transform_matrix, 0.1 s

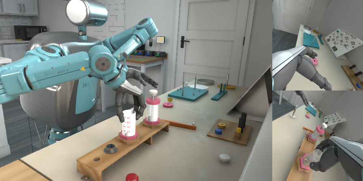R 504 -311 122, 0 -1 -100, 58 81 -1, 37, tips 15 21 124, 24 72 125, 6 72 125. L 464 92 134, 84 -32 -43, -25 -94 22, 96, tips 15 12 123, 21 -106 124, 4 -106 125. Base. Camera 740 -943 400, -31 91 -27, 95 32 2
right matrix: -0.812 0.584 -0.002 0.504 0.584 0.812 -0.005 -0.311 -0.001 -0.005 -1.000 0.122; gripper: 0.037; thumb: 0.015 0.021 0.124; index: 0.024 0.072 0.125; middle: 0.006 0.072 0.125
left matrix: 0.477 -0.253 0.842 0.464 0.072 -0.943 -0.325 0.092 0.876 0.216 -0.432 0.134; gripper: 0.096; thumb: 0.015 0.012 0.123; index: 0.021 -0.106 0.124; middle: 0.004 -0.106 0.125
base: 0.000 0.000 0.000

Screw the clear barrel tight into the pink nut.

right matrix: -0.640 0.768 -0.005 0.505 0.768 0.640 0.004 -0.311 0.007 -0.001 -1.000 0.122; gripper: 0.022; thumb: 0.018 0.040 0.120; index: 0.023 0.062 0.123; middle: 0.006 0.063 0.123
left matrix: 0.477 -0.253 0.842 0.464 0.072 -0.943 -0.324 0.093 0.876 0.215 -0.432 0.135
